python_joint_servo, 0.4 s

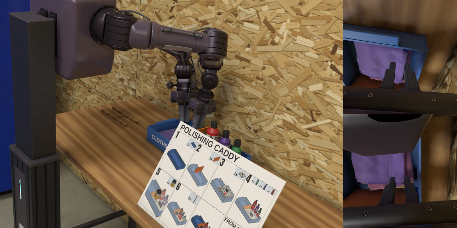R joints 84 31 -112 75 -65 9 51, 511 -181 79, -11 8 -99, 99 -9 -12, 16. L joints 75 -6 -103 44 -64 14 48, 517 -99 78, -14 -28 -95, 99 -9 -12, 16. Torso joints 875. Base. Camera -744 -1329 846, 64 66 -39, 74 -67 8
right.servo_j([1.460, 0.539, -1.958, 1.316, -1.137, 0.149, 0.892])
right.gripper.move(0.016)
left.servo_j([1.308, -0.112, -1.795, 0.760, -1.110, 0.245, 0.835])
left.gripper.move(0.016)
torso.move(0.875)
base.move(0.000, 0.000, 0.000)

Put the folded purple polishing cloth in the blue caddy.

right.servo_j([1.551, 0.632, -1.943, 1.525, -1.166, 0.074, 0.989])
left.servo_j([1.401, 0.002, -1.766, 1.049, -1.149, 0.130, 0.975])
